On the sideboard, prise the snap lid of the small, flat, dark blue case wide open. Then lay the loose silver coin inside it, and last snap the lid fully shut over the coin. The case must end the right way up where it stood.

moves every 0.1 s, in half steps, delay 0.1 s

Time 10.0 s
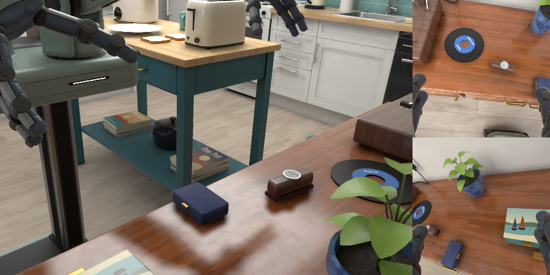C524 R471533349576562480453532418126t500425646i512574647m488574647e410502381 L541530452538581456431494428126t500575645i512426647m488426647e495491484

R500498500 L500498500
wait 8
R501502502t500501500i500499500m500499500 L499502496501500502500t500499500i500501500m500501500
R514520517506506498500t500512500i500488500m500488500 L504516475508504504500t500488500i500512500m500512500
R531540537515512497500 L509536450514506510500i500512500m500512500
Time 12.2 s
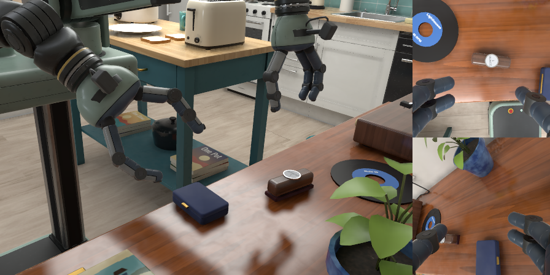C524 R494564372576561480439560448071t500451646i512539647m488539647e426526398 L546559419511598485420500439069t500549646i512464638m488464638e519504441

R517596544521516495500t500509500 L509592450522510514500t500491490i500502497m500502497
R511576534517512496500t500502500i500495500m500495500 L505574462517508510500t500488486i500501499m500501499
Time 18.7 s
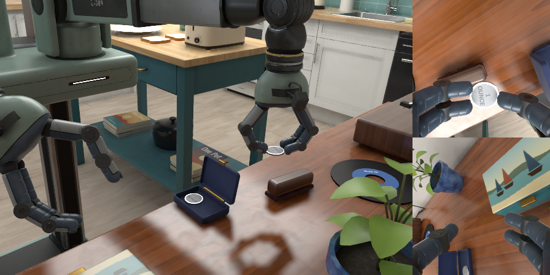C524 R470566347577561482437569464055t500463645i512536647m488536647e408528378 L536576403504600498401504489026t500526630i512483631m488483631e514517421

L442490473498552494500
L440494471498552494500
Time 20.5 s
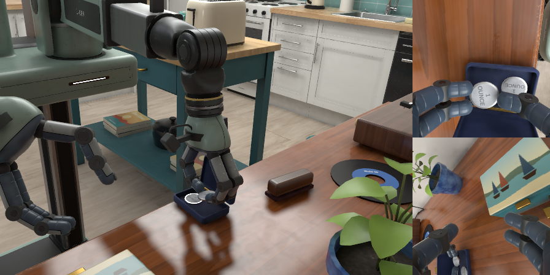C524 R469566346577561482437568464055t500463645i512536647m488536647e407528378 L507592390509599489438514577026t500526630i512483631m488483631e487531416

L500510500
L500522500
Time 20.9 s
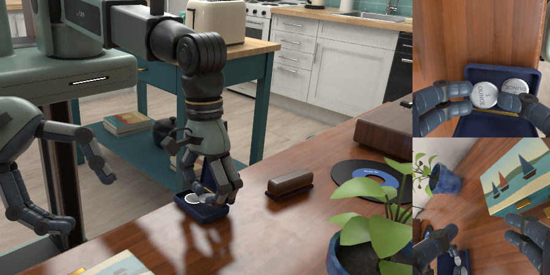C524 R469566347577561482437568464055t500463645i512536647m488536647e407528378 L507594390509599489438514577026t500526630i512483631m488483631e487532416

hold
L498506501
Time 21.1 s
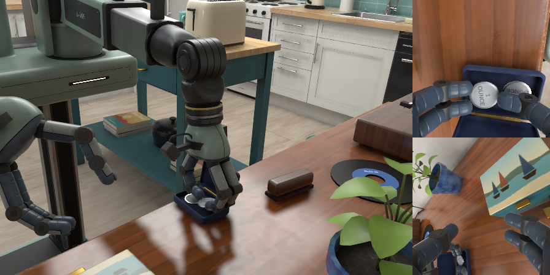C524 R469566347577561482437568464055t500463645i512536647m488536647e407528378 L507596389509599489438514577026t500526630i512483631m488483631e487534416

hold
L500500500
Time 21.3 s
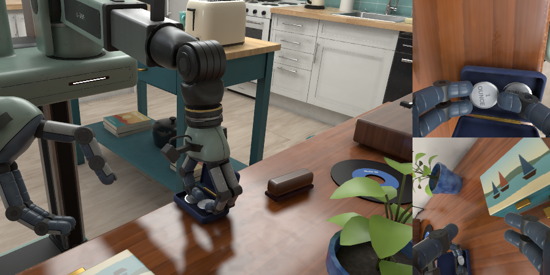C524 R469566347577561482437568464055t500463645i512536647m488536647e407528378 L507597390509599489438514577026t500526630i512483631m488483631e487534416

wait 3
Lt500494498i500504499m500504498
Lt500498499i500501499m500502499
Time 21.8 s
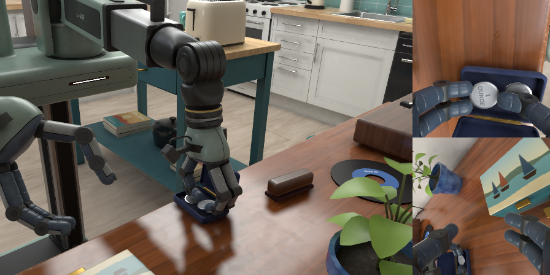C524 R469566347577561482437568464055t500463645i512536647m488536647e407528378 L507597390509599489438514577026t500526630i512483631m488483631e487535416

Lt500501500i500499500m500499500
Lt500504500i500497500m500497500
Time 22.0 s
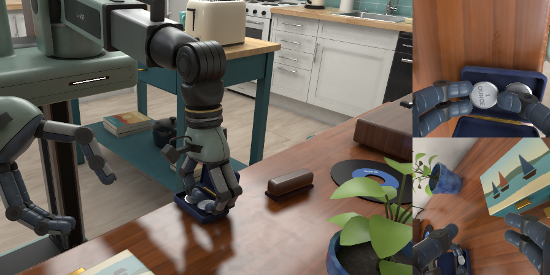C524 R469566347577561482437568464055t500463645i512536647m488536647e407528378 L507597390509599489438514577026t500526630i512483631m488483631e487535416

Li500496500m500496500
Lt500501500i500495500m500495500
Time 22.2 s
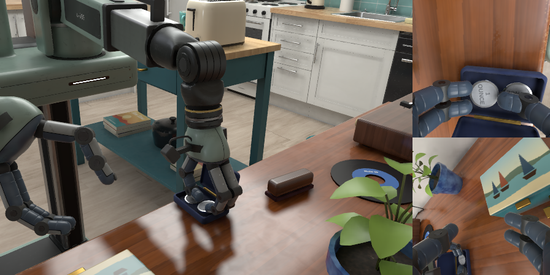C524 R469566347577561482437568464055t500463645i512536647m488536647e407528378 L507597390509599489438514577027t500526630i512482631m488482631e487535416

Lt500497500
Lt500496500
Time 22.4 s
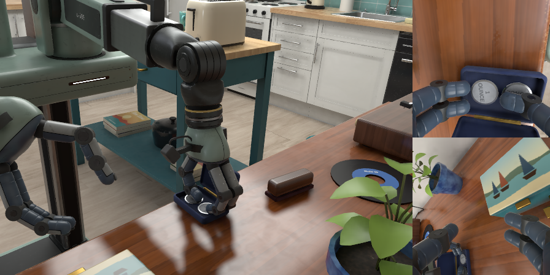C524 R469566347577561482437568464055t500463645i512536647m488536647e407528378 L507597390509599489438514577032t500529630i512480631m488480631e487535416

L500496500
L500480500t500498500
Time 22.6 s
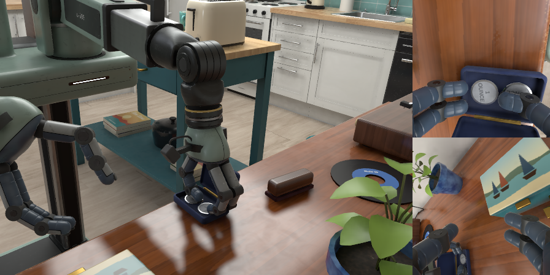C524 R469566347577561482437568464055t500463645i512536647m488536647e407528378 L507597390509599489438514577032t500526630i512478631m488478631e487535416

L500460500
L500436500
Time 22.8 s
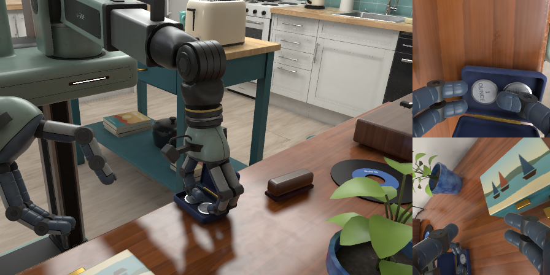C524 R469566346577561482437568464055t500463645i512536647m488536647e407528378 L507596389509599489438514577031t500525630i512477631m488478631e487534416

L498424501
L500422500
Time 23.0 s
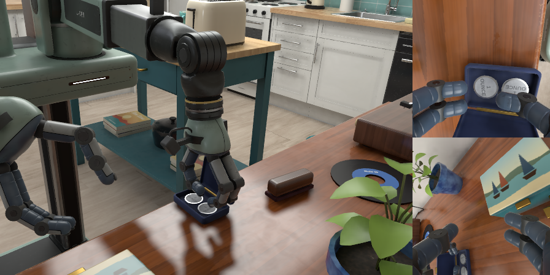C524 R469566346577561482437568464055t500463645i512536647m488536647e407528378 L507592389509599489438514577030t500524630i512477631m488478631e487531416

L500434500
L500456500
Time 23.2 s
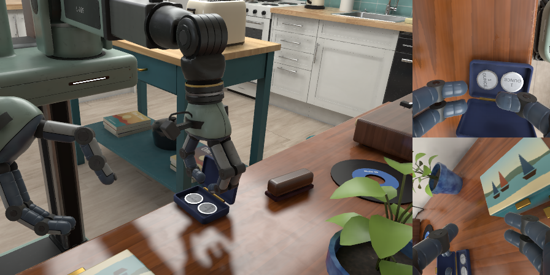C524 R469566347577561482437568464055t500463645i512536647m488536647e407528378 L507585389509599488438514577030t500524630i512477631m488478631e487525416

hold
hold
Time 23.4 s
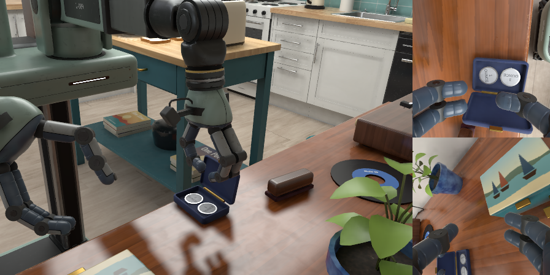C524 R469566347577561482437568464055t500463645i512536647m488536647e407528378 L507581389509599489438514577030t500524630i512477631m488478631e487522416

hold
hold
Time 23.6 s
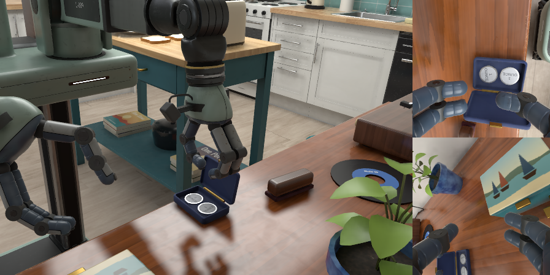C524 R469566347577561482437568464055t500463645i512536647m488536647e407528378 L507580389509599489438514577030t500524630i512477631m488478631e487521416

L503482510494500509500
L507468520489502520500
L519462541482502530500
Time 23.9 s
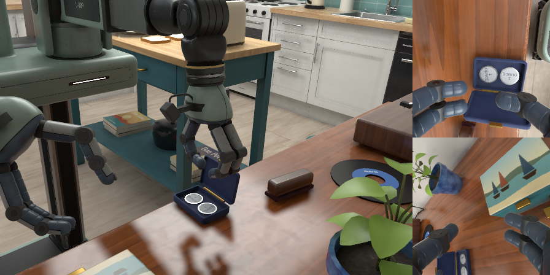C524 R469566346577561482437568464055t500463645i512536647m488536647e407528378 L507579390506599487438514577030t500524630i512477631m488478631e489519418

L529468555479504537500
L541480572477504541500
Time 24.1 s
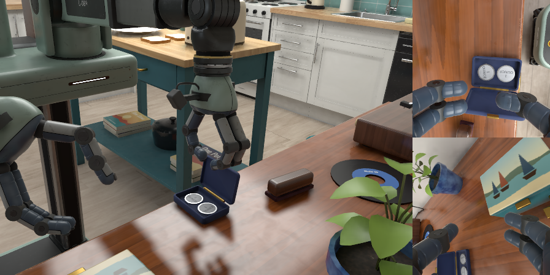C524 R469566347577561482437568464055t500463645i512536647m488536647e407528378 L508577392500599484437513577030t500524630i512477631m488478631e492518421

L546492575476504542500
L543518568476504542500
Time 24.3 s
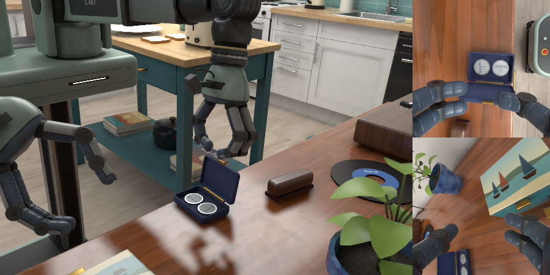C524 R469566347577561482437568464055t500463645i512536647m488536647e407528378 L511574397489597478437510577030t500524630i512477631m488478631e499517428

L534540552474502543500
L521558529476502542500
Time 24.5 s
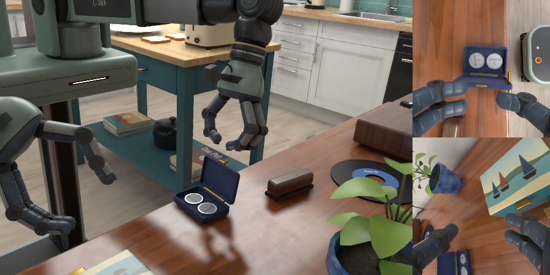C524 R469566347577561482437568464055t500463645i512536647m488536647e407528378 L514575403478593472437508577030t500524630i512477631m488478631e508519435

L504558509476502542500
L478542483476504539500
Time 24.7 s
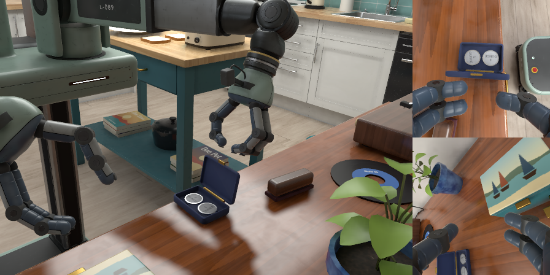C524 R469566347577561482437568464055t500463645i512536647m488536647e407528378 L516579406466588465436506577030t500524630i512477631m488478631e516526441

L456520465476504539500
L442504453477504536500
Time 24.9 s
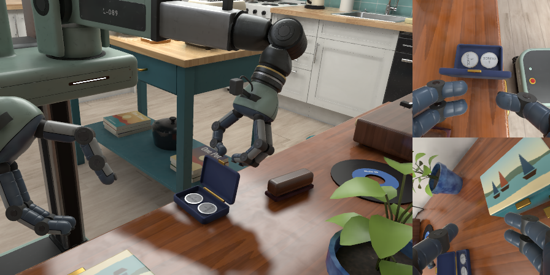C524 R469566347577561482437568464055t500463645i512536647m488536647e407528378 L514584405454579459437503577030t500524630i512477631m488478631e521535442

L437500449480502534500
L440510450487502524500
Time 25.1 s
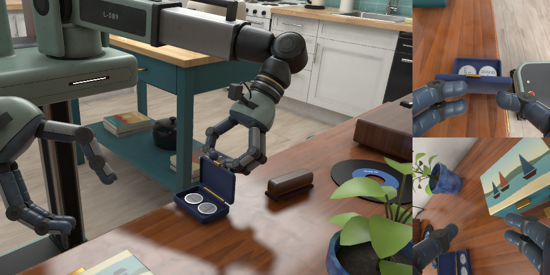C524 R469566347577561482437568464055t500463645i512536647m488536647e407528378 L509584401446571455437502578030t500524630i512478631m488478631e521539441

L445520453
L455530464
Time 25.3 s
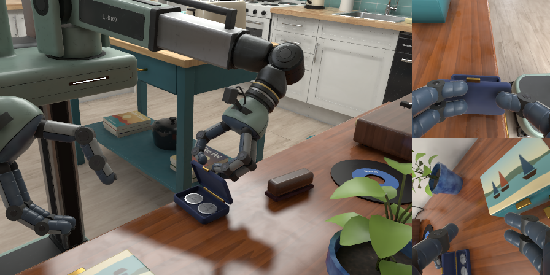C524 R469566347577561482437568464055t500463645i512536647m488536647e407528378 L504585397441565453437500578030t500524630i512478631m488478631e519542438

L465534471498500501500
L476532480
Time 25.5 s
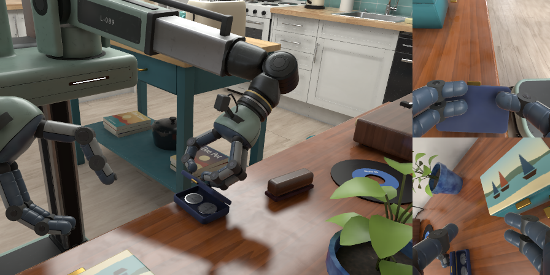C524 R469566347577561482437568464055t500463645i512536647m488536647e407528378 L501587394440564453438500578030t500524630i512477631m488478631e517543437

L485528489
L491516494
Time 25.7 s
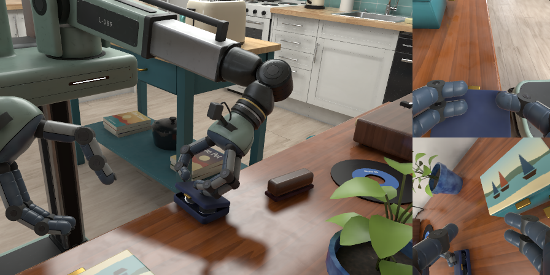C524 R469566347577561482437568464055t500463645i512536647m488536647e407528378 L499590392440564452438500578030t500524630i512477631m488478631e515546436

hold
hold
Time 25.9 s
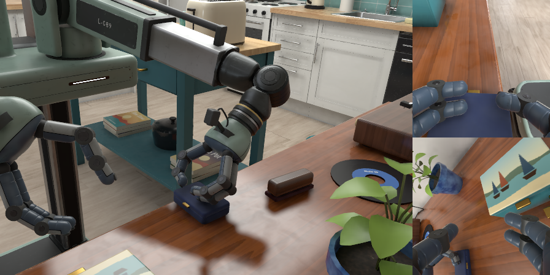C524 R469566347577561482437568464055t500463645i512536647m488536647e407528378 L498591392440564452438500578030t500524630i512477631m488478631e515548435

hold
L507468507t500505500i500494500m500493500
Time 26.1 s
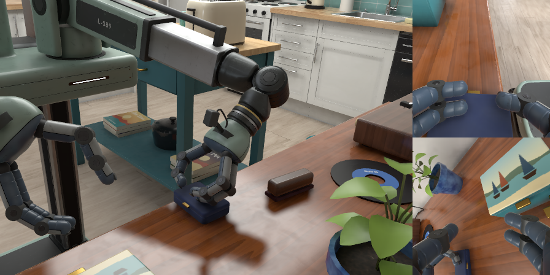C524 R469566347577561482437568464055t500463645i512536647m488536647e407528378 L498592392440564452438500578030t500524630i512477631m488478630e514548435

L514434517t500511504i500482511m500478512
L518402536t500518513i500475516m500472516
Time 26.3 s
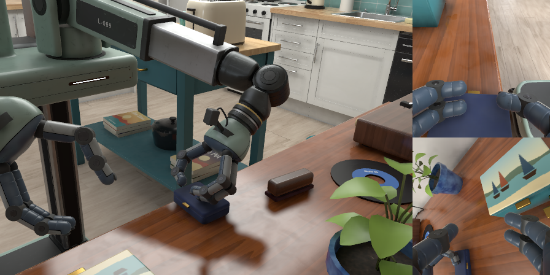C524 R469566346577561482437568464055t500463645i512536647m488536647e407528378 L498590392440564452438500578034t500526630i512475631m488475631e515547435

L516388554t500519515m500480514
L515386570
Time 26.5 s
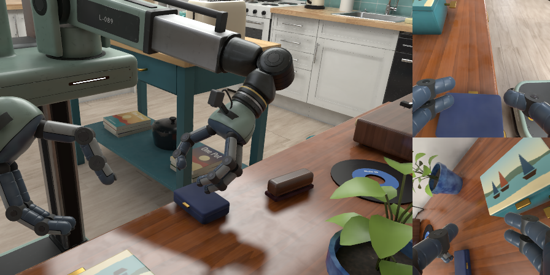C524 R469566347577561482437568464055t500463645i512536647m488536647e407528378 L500581395440564452438500578064t500537638i512458643m488455643e516541437

L513388577
L511402571t500502501m500501500
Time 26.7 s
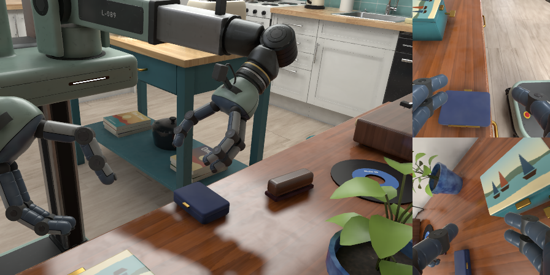C524 R469566347577561482437568464055t500463645i512536647m488536647e407528378 L501572401440564452437500578078t500547645i512452647m488451647e516533442

L506422557
L504452537t500502499
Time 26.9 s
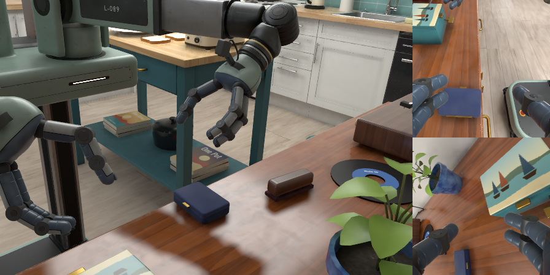C524 R469566347577561482437568464055t500463645i512536647m488536647e407528378 L502564407441564452437500578079t500548646i512452647m488452647e517526447

L503476518
hold
